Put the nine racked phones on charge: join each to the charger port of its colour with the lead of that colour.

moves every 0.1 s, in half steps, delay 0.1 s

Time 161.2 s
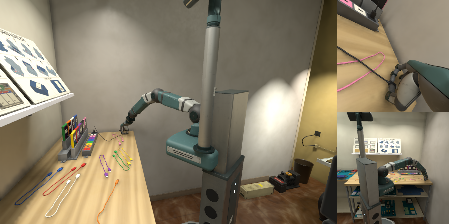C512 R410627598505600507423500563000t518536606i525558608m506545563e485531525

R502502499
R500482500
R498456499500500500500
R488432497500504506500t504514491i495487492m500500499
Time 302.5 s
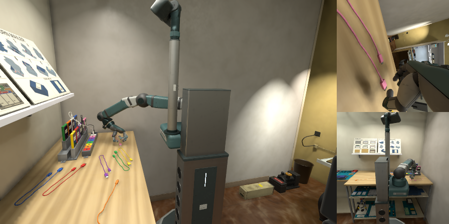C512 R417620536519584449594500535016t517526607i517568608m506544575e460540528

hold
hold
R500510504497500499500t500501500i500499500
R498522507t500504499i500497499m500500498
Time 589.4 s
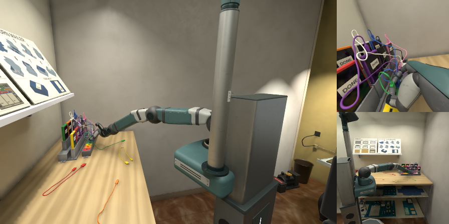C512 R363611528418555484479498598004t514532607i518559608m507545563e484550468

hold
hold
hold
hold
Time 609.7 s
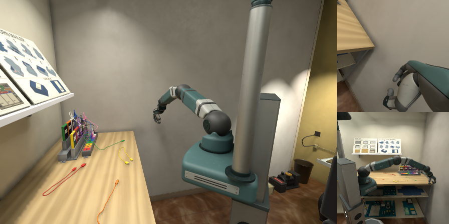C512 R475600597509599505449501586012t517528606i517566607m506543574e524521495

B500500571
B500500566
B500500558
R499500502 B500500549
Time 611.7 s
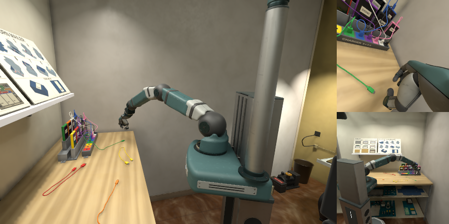C512 R419605559507599509424499565012t517528606i517566607m506543574e494520476

R514572480504498502500
R508570488
R502554496
R501530498
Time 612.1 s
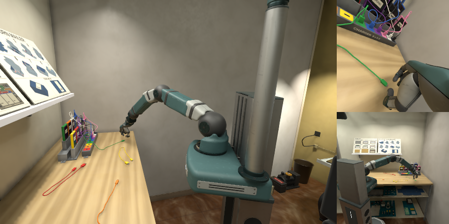C512 R420619556506599511423498564012t517528606i517566607m506543574e493524477

R500508500
hold
R500500500
hold
hold
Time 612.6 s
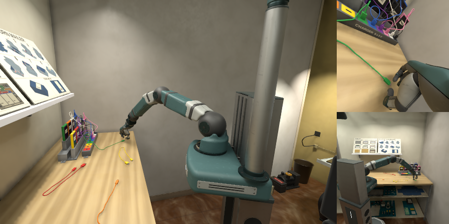C512 R421620556506599511423498564012t517528606i517566607m506543574e493525477

hold
E492500
E471500
E439500
E406500
E379500
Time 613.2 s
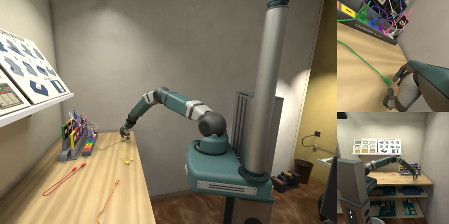C512 R420620556506599511423498564012t517528606i517566607m506543574e493525477

E362500
E359500
E370500
E393500
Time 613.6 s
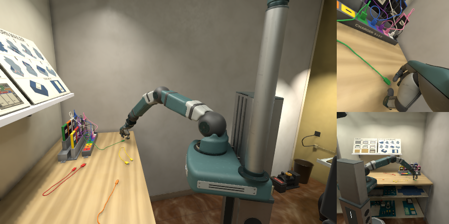C512 R420620556506599511423498564012t517528606i517566607m506543574e493525477

E427500
hold
hold
hold
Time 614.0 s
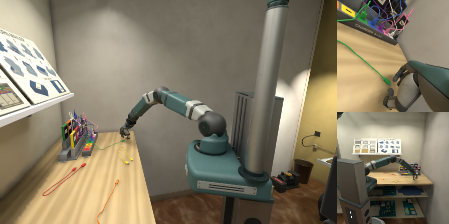C512 R420620556506599511423498564012t517528606i517566607m506543574e493525477

hold
hold
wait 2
R488510504t500501500i500499500
R476518507500500503500t500503499i500497499m500500498
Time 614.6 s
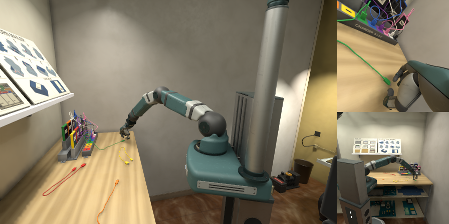C512 R420620556506599511423498564012t517528606i517566607m506543574e493525477

R473524507500502503500t500501500i500499500m500501500
R479524505t500503499i500498499m500500499
R490524502t500502501i500497501m500500501
R496524501500500500500t500501500i500499500
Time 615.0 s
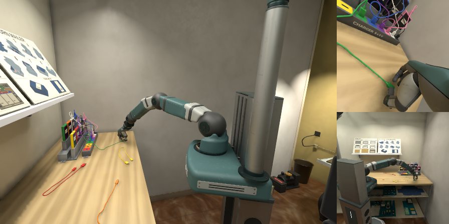C512 R415626557505599510424497564009t518530606i518565607m506543573e491533478

R499516498t500502499i500497499m500500498
Rt500499500i500499500m500500501
R500506500t500501500i500497500m500500499
Rt501502500i501497500m500500497
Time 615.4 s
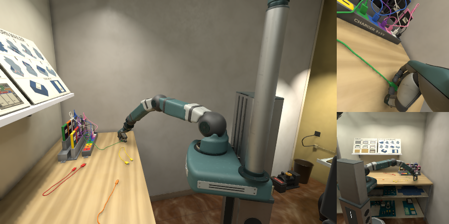C512 R415628557504599510424497564006t517531605i518562607m506543573e490536478

Rt501503499i501497499m500500497
Rt501503499i501497499m500500497
Rt500503500m500500497
Ri500498500m500500497
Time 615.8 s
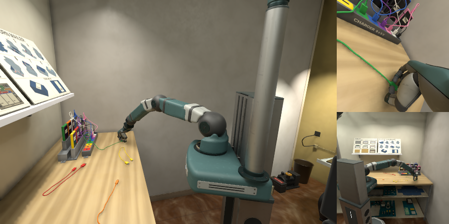C512 R415628558504599510424497565002t518534604i519560606m506543570e490536478

Rt500502500m500500497
R502502499i500497500m500500497
R502500499m500500497
Rt500502500m500500497
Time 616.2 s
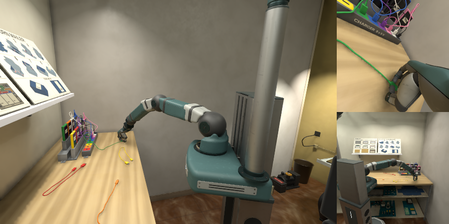C512 R415628557504599510424497564001t518535605i519559606m506543566e490536478

R500500500i500497499m500501498
Rt500503499
hold
Ri501497499m500501499
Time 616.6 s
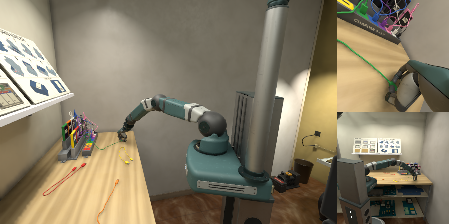C512 R415628557504599510424497564001t518535605i518559607m506544563e490536478

hold
hold
R500504500t501507497i501493497m500500501
R500506500t501511495i501489495
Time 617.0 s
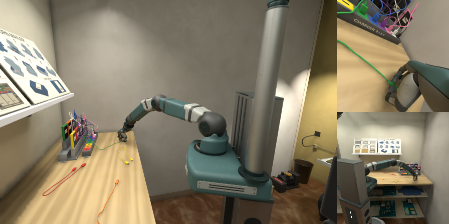C512 R415628557504599510424497564002t518535605i519558607m506545563e490536478

Rt502513494i502488494
Rt502514493
Ri503487493m500500499
hold
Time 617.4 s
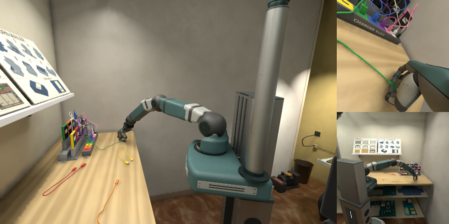C512 R415627558504599510424497564001t518535606i520558607m506545564e490536478

hold
hold
R502484499
R499460498
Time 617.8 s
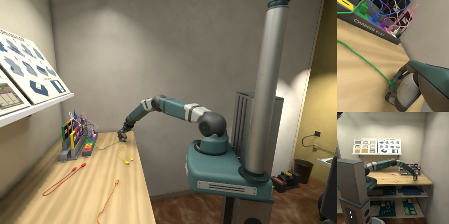C512 R415627557504599510424497564001t518535606i518558607m506545563e490535478

R494436495501504504500t501512494i502489494
R485428486498508511500t501508496i502492496
R469430470497516524500t500506497i501494497
R458438454495524535500
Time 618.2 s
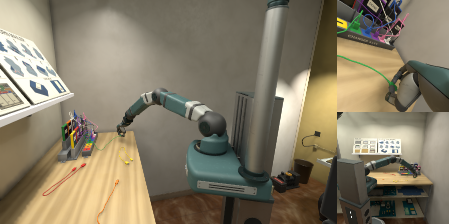C512 R411612554496599509429490569001t518535606i519558608m506545563e491523475

R454442444494526543500
R450444439492526547500
R449446438488524550500
R451448437486520549500
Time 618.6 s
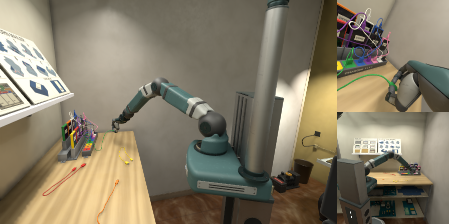C512 R401601543468594507446476581001t517535606i518558608m506545563e491513469

R453450436484518550500
R455452436481516550500
R456454433479512551500
R456452433479510551500
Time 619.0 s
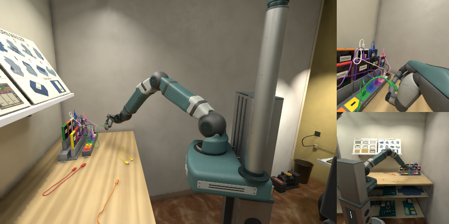C512 R389588528432573502470471591001t517535606i518558608m506545563e489504460

R459454434477508550500i501493496
R459454434474504550500i501494496
R460456433473502548500t501507497i501493496
R460458433473498548500t501506497i501494497
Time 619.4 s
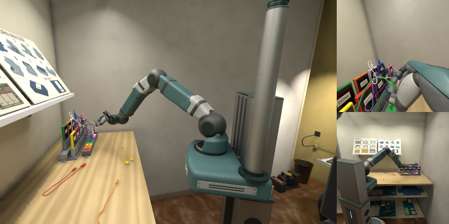C512 R379577513410544494484480597001t517535606i518558607m506545563e487502455

R453458433473496546500
R445462436474492543500i501493496
R433468447478490532500i501494496
R423476456487490519500t501507497i502493496
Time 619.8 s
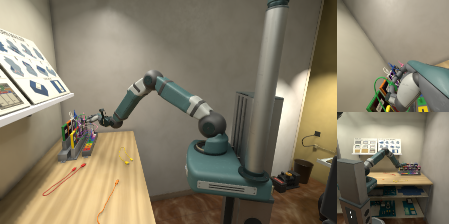C512 R369568501402515485484492598001t518535606i518558607m506545563e483504451

R418484467494490509500
R418492474498492504500t501508496i502492496
R430504480500494500500t501509496i501491495
R448516485500496500500t501511495i501489494
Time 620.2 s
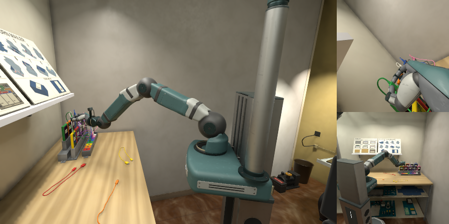C512 R352565494403508478478496597001t518535606i520558608m506545563e476513448

R464526491500496500500t501512494i501488493
R478530496t502511494i502489493
R490520500t501507497i501493496
Rt501506497i501494496
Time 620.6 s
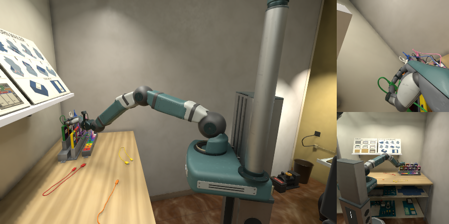C512 R345571492403508476475496597001t518535606i518558608m506545563e472524447

hold
hold
Ri501494497
hold
hold
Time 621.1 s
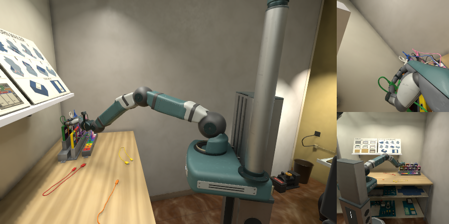C512 R345571492403508476476496597001t518535606i518558607m506545563e472524448

R488500514498502501500
R477500526496502501500
R475504530496502501500
R479502527496502501500
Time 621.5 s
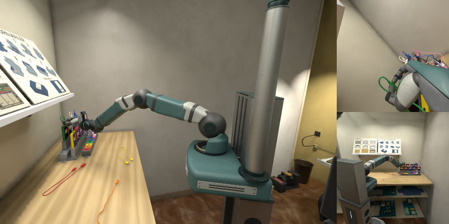C512 R342571495403507477476498597001t518535606i518558607m506545563e470530449

R490500517
R497500507
hold
hold
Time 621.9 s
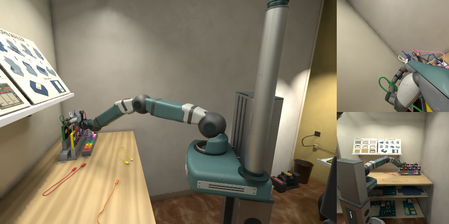C512 R339571498403507477477499597001t518535606i518558607m506545563e470533450

hold
R500500503
R498500504499500498500
hold
R500500500
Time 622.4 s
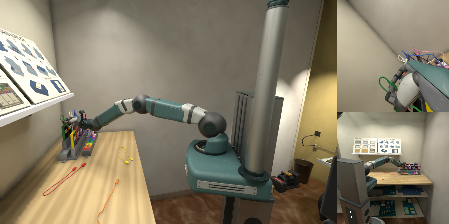C512 R339571498403507477477500597001t518535606i518558607m506545563e470534450

R500502500
R500506500
R500508500
R499508498
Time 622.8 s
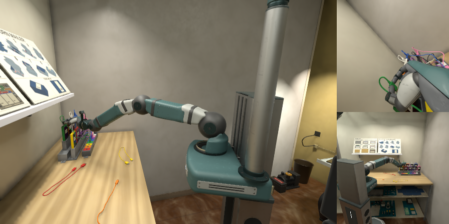C512 R339572498403507477477500597001t518535606i518558607m506545563e470534450

R499510498
R500510500t500507497i501493497
Rt500508496i501492496
R500508500t501510495i502491495
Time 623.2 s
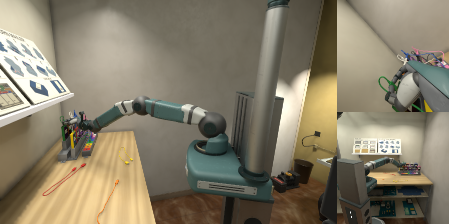C512 R339573498403507477477499597001t518535606i518558608m506545563e470535450

Rt500511494i502489494
Rt501513493i503488493
Rt501514492i503487492
hold
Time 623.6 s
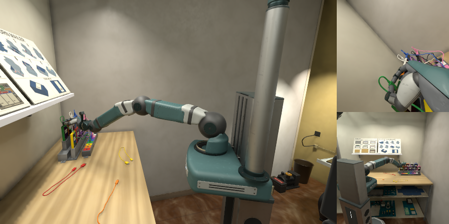C512 R339573498403507477477499597001t519535606i523557608m506545563e470535450

hold
hold
hold
hold
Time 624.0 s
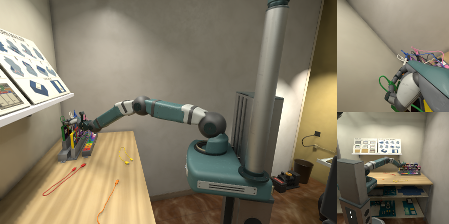C512 R339573498403507477477499597001t519535606i518558608m506545563e470535450

hold
hold
hold
hold
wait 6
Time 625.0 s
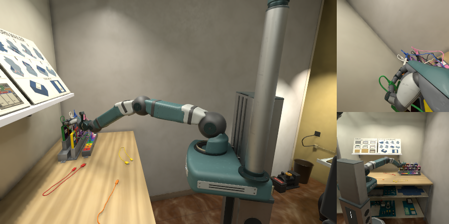C512 R339573498403507477477499597001t519535606i519558608m506545563e470535450

hold
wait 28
R499506498
R497508500t501515492i503486492
R496510498t501515491
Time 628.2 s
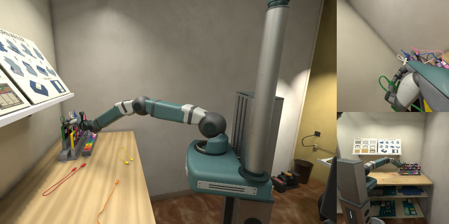C512 R339573498403507477477499597001t519535606i519558608m506545563e470535450

R498512497i503485491
hold
R499512498
hold
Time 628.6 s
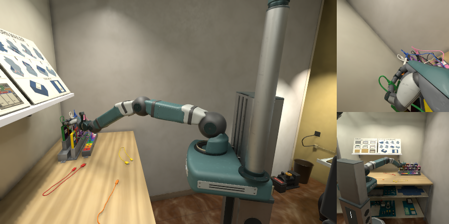C512 R339573498403507477477499597001t519535606i519558608m506545563e470536450

R498510501
R496510501
R494510499
R496510498
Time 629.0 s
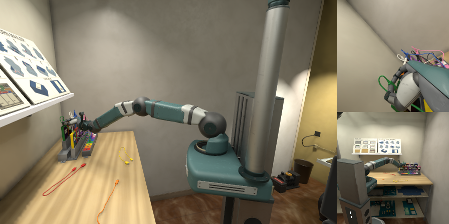C512 R339574498403507477477499597001t520535606i519558608m506545563e470536450

R499510498
R500510500
hold
hold
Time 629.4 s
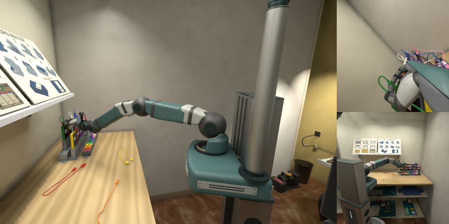C512 R339574498403507477477499597001t520535606i519558608m506545563e469537450

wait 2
R500506500
R502504499
R502500499
R503496500t500515492i502486492
